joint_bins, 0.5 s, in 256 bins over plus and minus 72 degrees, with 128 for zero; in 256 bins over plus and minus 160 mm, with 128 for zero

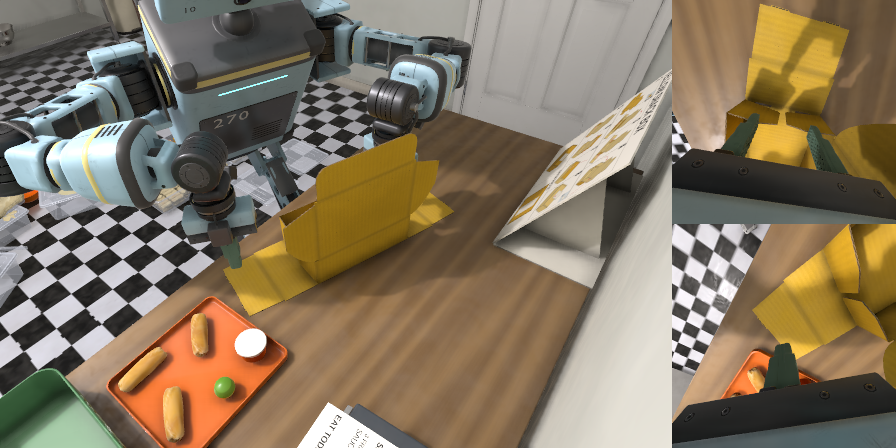R joints 137 45 -97 104 -83 86 -100, 531 -216 78, 6 2 -100, 37 93 4, 0. L joints 124 29 -80 96 91 -100 -23, 533 121 77, 0 0 -100, 100 1 0, 67. Torso joints 297. Base. Camera 1070 -312 642, -63 36 -69, 53 85 -4

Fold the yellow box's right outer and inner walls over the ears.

117 134 125 127 121 124 85 0 128 128 128 128 128 128 128 156 128 128 128 128
